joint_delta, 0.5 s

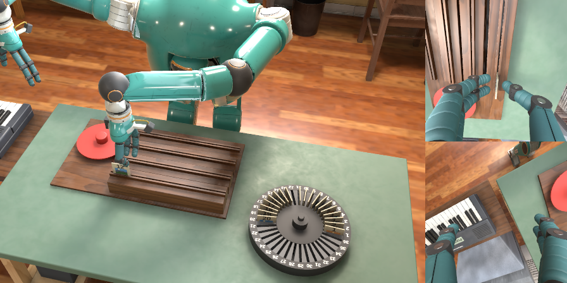R joints -48 83 90 114 -74 105 131, 273 -523 192, 0 0 -100, 48 88 0, 126, tips 0 -75 146, 12 74 147, -12 74 147. L joints 123 16 -68 59 -88 98 66, 526 -117 139, 0 1 -100, 100 -6 0, 20, tips 0 19 145, 12 -18 146, -12 -17 147. Torso joints 389. Base. Camera 1322 217 1039, -70 -9 -71, -14 99 0

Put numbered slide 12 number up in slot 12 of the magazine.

R500500500500500500499500i500500500m500500500 L515451496435494490465499t500500500i500500500m500500499 B500500500
